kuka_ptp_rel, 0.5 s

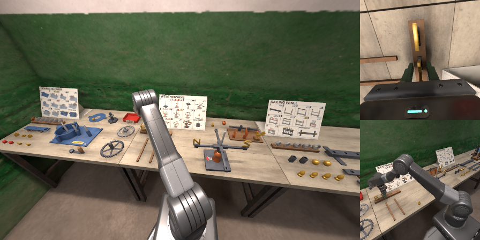R joints -36 67 49 0 64 126, 648 347 45, 0 0 -100, 100 0 0, 34. Torso joints 421. Base. Head 7 38. Camera -82 13 736, 79 10 -61, 12 -99 0

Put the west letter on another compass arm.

PTP_REL {A1 -0.03, A2 -0.11, A3 -0.03, A4 0.00, A5 0.13, A6 0.03}
GRIP(0.0)
